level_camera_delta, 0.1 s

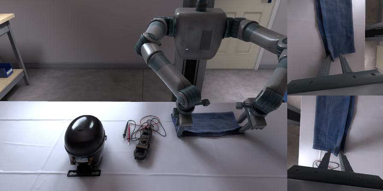R 163 701 759, -2 94 34, 4 34 -94, 34. L 459 701 772, -2 90 44, -4 -44 90, 35. Camera 733, 0 56 83, 100 0 0

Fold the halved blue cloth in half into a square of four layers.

R503483497497503501500 L500482492499498500500
